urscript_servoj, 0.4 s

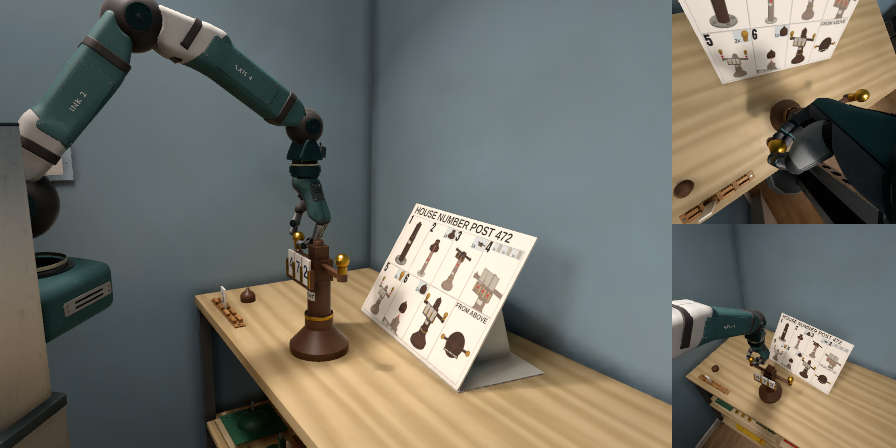R joints 48 28 97 56 72, 426 -354 1042, 31 52 -80, -40 -69 -60, 17, tips 15 28 125, 24 60 125, 7 61 125. Torso joints 679. Base. Camera -611 -610 1278, 97 16 -19, 17 -99 0
servoj([0.8413, 0.4805, 1.6913, 0.9694, 1.2612])
rq_move(209)
set_thumb([0.015, 0.028, 0.125])
set_index([0.024, 0.060, 0.125])
set_middle([0.007, 0.061, 0.125])
set_torso([0.679])
set_base([0.000, 0.000, 0.0000])

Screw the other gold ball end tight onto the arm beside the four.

servoj([0.8297, 0.4406, 1.7571, 0.9504, 1.7387])
rq_move(249)
set_thumb([0.016, 0.041, 0.121])
set_index([0.023, 0.054, 0.124])
set_middle([0.006, 0.054, 0.122])
set_base([0.000, 0.000, -0.0002])
